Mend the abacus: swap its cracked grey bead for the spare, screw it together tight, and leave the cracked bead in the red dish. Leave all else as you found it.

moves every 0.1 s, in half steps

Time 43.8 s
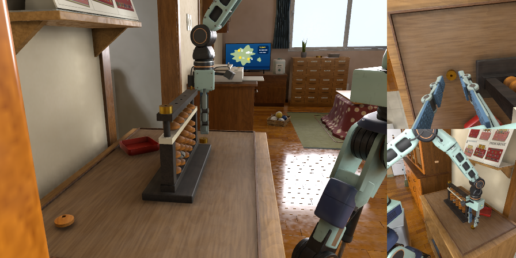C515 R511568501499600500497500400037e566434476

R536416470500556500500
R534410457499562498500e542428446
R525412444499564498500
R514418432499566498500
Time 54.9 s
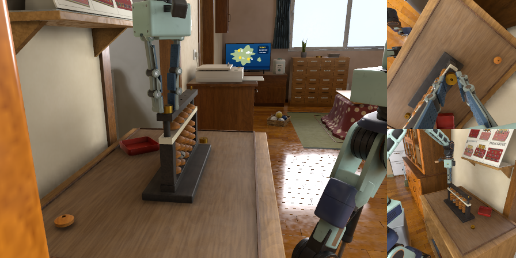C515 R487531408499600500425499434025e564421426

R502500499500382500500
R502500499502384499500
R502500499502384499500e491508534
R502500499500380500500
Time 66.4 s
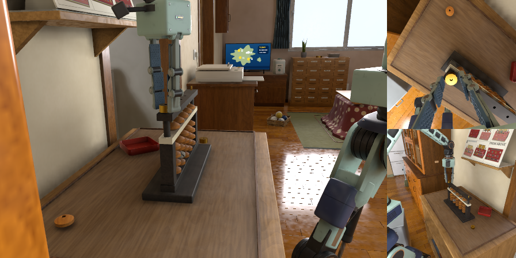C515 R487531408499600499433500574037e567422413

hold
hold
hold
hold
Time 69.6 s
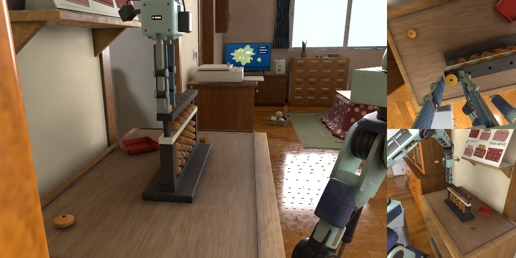C515 R488531408498600500514500599037e557432454

R500500500
hold
hold
R500500500500550500500
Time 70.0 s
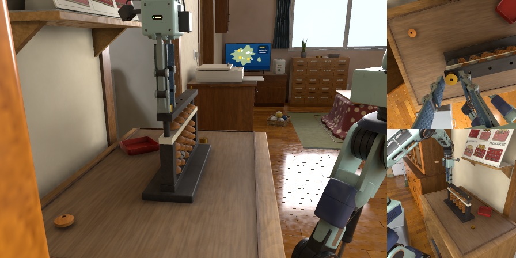C515 R488531408499600500518500598037e557432454

R500500500500598500500
R499498498500616500500
R499500498500620500500e507484474
R500500500500620500500
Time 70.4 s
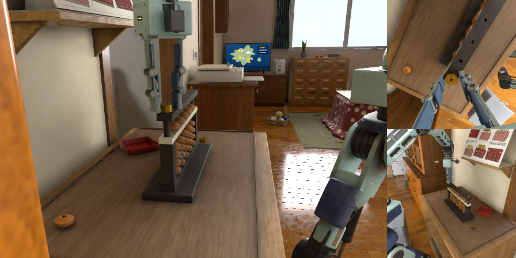C515 R488531407499600500587501549037e559428448

R500500500500616500500
R499498498498620501500
R500500500500620500500
R498500501500618500500
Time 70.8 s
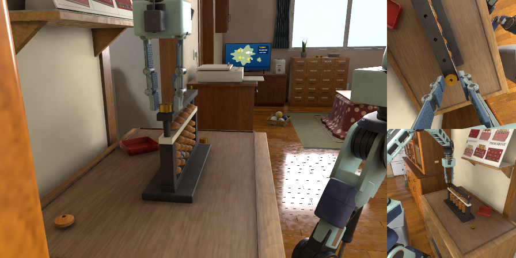C515 R488531408499600500592501462037e560425441

R498500501500618500500
R500498500500618500500
R500500500500616500500e506494477
R498500501500618500500
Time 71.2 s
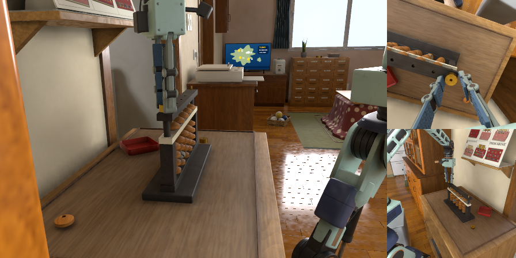C515 R487531408500600500529500404037e562423434

R499500503500618500500
R500498500500620500500
R500500500500618500500
R501500502500616500500
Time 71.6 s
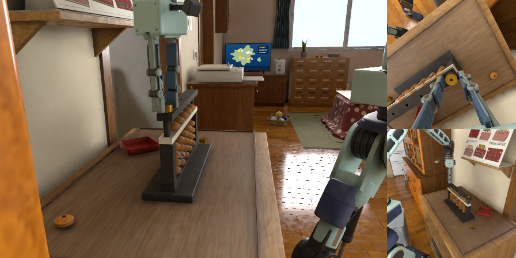C515 R487531408500600500443500418037e563422428

R501500502500616500500
R500500500501618502500
R500500500501618502500e508496476
R502500499500618500500
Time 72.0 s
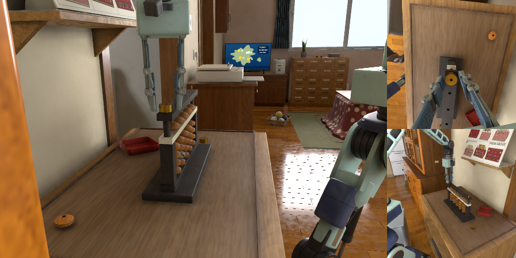C515 R487531408499600500400499494037e565421421

R503500501500620500500
R502500499500618500500
R500500500500610500500
R501500502500568500500
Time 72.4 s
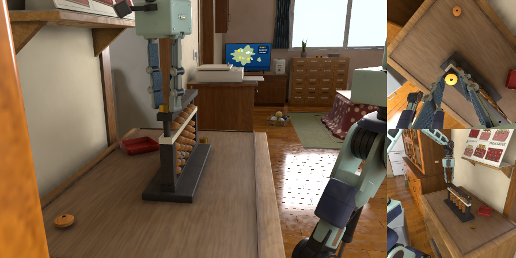C515 R487531408499600500428499569037e566421415

R500500500500524500480
hold
hold
hold
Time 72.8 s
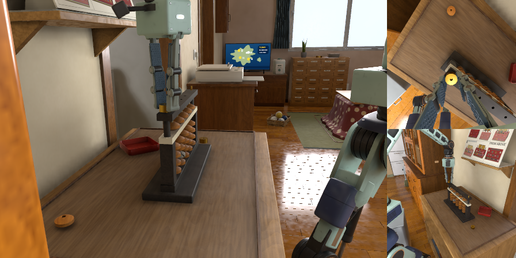C515 R488531408499600500431499572026e567421414

hold
hold
R500500500500492500500
R500500500500450500500
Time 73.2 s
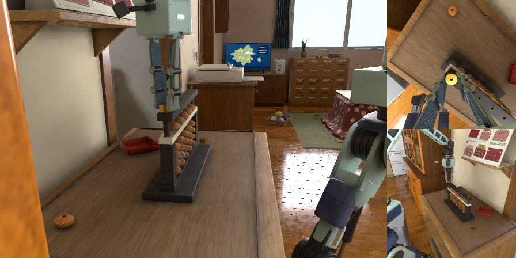C515 R488531408499600500425499567026e567421414

R498500501500406500500
R498500501500386500500
R500500500500382500500e493498538
R500500500500380500500
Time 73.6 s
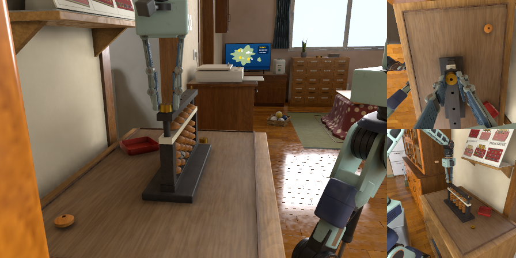C515 R487530408499600500400499498026e565421420

R500500500499384498500
R500502500499382498500
R500502500500380500500
R502502499500382500500
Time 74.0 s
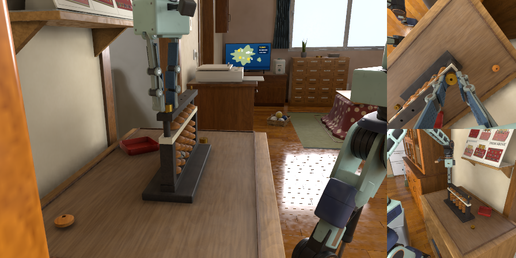C515 R487530408499600500447500415026e564421427

R502502499499382498500
R502502499501380497500e489510535
R500502500500384500500
R500502500500382500500
